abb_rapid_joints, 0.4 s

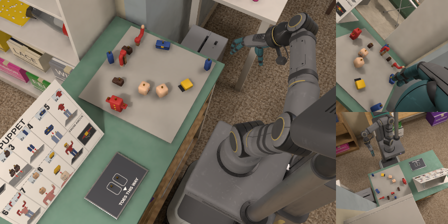R joints 51 -27 -26 120 25 76 -79, 177 -227 317, 0 0 -100, 100 0 0, 81, tips 13 -10 103, 18 89 104, 3 90 105. Torso joints 568. Base. Camera 124 475 1198, 18 -41 -89, -88 -47 3
MoveAbsJ [50.9,-27.3,-26.1,119.6,24.8,76.4,-79.5], vmax, fine, tool0;
g_MoveTo 80.6;
Set_thumb [12.6,-10.3,103.3];
Set_index [17.8,89.0,104.3];
Set_middle [3.4,89.6,105.3];
Set_torso [568.4];
Set_base [0.0,0.0,0.0];

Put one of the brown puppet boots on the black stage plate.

MoveAbsJ [48.1,-26.8,-19.3,125.7,27.5,66.4,-74.9], vmax, fine, tool0;
g_MoveTo 63.9;
Set_thumb [12.6,3.6,104.5];
Set_index [17.8,74.8,105.6];
Set_middle [3.4,76.8,105.3];
